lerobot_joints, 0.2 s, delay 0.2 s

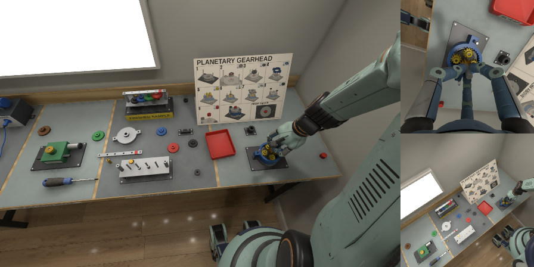R joints 25 13 133 30 27 -44, 325 -116 107, 12 13 -98, 98 -15 10, 7, tips 0 -10 146, 10 6 146, -10 6 146. Torso joints 267. Base. Head -6 58. Camera 42 203 700, 53 -5 -85, -10 -99 0
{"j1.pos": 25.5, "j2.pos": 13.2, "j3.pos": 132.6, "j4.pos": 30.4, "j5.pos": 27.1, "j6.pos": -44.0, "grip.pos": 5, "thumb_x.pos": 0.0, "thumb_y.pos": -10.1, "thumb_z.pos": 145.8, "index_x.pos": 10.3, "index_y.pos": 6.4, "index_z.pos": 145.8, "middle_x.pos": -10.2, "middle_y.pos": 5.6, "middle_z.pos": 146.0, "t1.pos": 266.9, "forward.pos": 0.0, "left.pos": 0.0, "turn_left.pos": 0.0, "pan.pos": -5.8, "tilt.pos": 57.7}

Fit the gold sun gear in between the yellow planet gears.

{"j1.pos": 25.4, "j2.pos": 14.7, "j3.pos": 132.8, "j4.pos": 32.2, "j5.pos": 25.7, "j6.pos": -46.0, "grip.pos": 0, "thumb_x.pos": 0.0, "thumb_y.pos": -0.4, "thumb_z.pos": 140.5, "index_x.pos": -1.4, "index_y.pos": -0.2, "index_z.pos": 139.2, "middle_x.pos": 3.6, "middle_y.pos": -1.5, "middle_z.pos": 137.2, "t1.pos": 266.9, "forward.pos": 0.0, "left.pos": 0.1, "turn_left.pos": 0.0, "pan.pos": -5.8, "tilt.pos": 57.7}
